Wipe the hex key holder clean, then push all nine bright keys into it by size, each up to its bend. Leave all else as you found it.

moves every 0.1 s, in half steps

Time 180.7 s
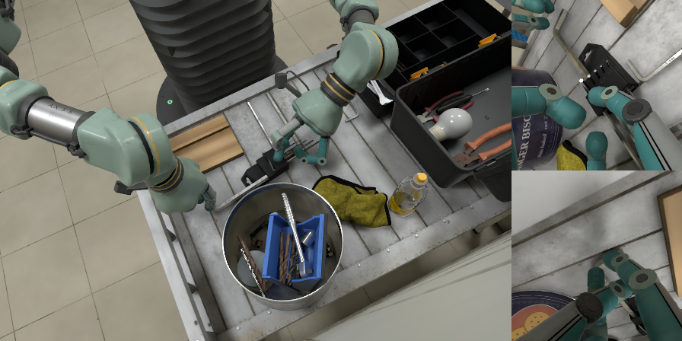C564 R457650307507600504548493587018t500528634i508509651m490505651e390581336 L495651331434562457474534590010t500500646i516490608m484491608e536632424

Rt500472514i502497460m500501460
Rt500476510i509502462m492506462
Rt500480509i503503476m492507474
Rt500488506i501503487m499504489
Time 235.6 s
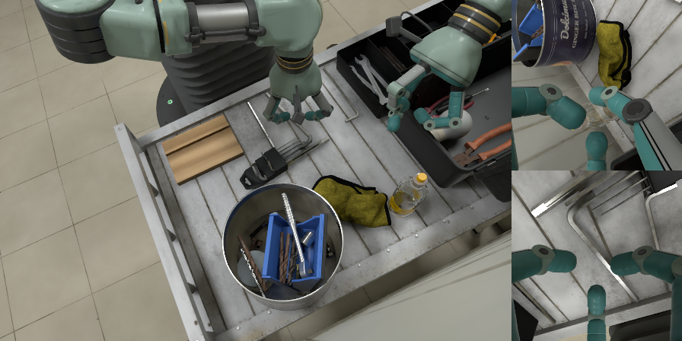C564 R504649354500600500411500546032t500472633i519511633m481511633e436572345 L542622327446568451487551585010t500500647i516490608m484490608e568587427

Rt500505500
Rt500505500
Rt500503499i498499499m502499499
Rt500504498i495497497m505497497
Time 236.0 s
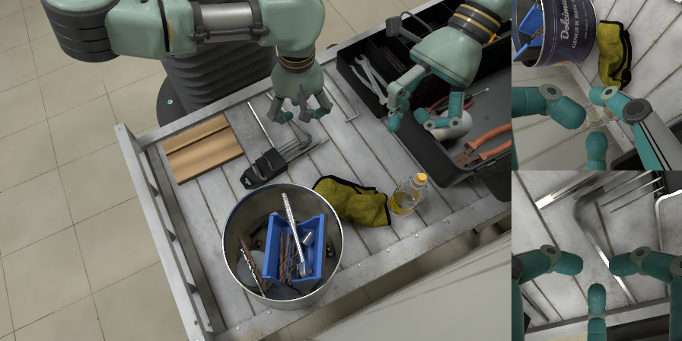C564 R505650355500600500408500540026t500478633i518510633m483510632e437572345 L542622327446568451487551585010t500500647i516490608m484490608e568587427

Rt500501500i501500500m499500500
R498500502i502501501m498501501
R498512500
R496528500500498500500
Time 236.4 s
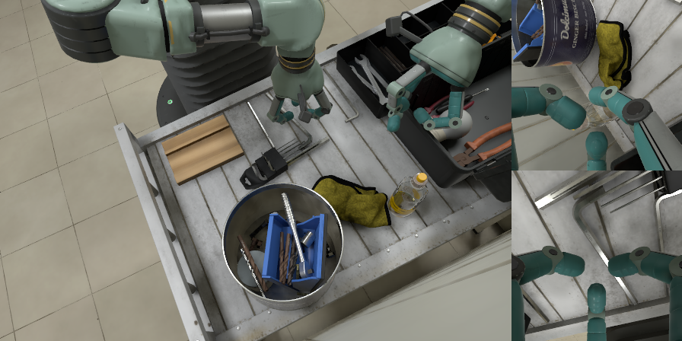C564 R505651355500600500408500540025t500479632i518510632m483510632e437573345 L542622327446568451487551585010t500500647i516490608m484490608e568587427

R494542501
R494548501500496498500
R496540500
R496526500
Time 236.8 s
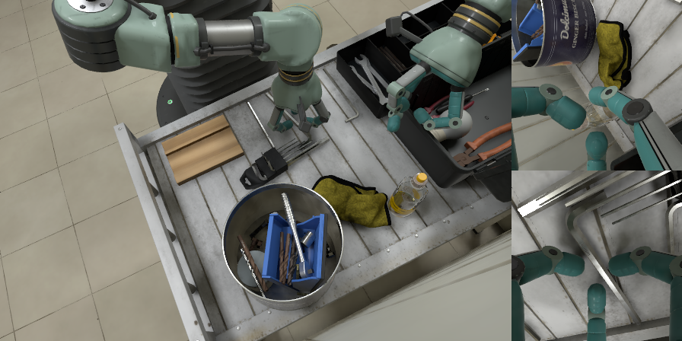C564 R504659355500600500408500539025t500479633i518510633m482510632e437578346 L542622327446568451487551585010t500500647i516490608m484490608e568587427

R498510500
hold
hold
Rt500505500i496498500m504498500
hold
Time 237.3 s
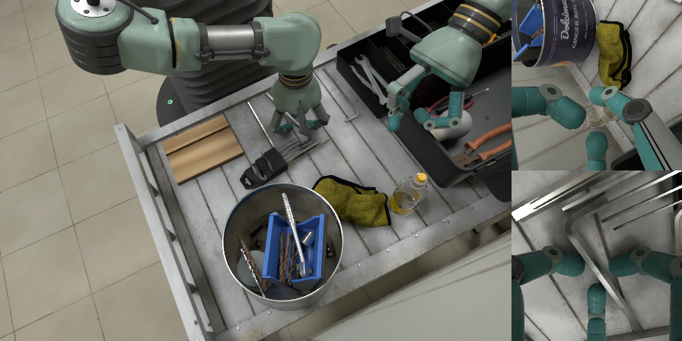C564 R504660355500600500408500539024t500480633i517510633m483510632e437579346 L542622327446568451487551585010t500500647i516490608m484490608e568587427

Rt500505500i496497500m504498500
Rt500504500i496497500m504498500
Rt500504500i496497500m504498500
Rt500504500i496498500m504498500
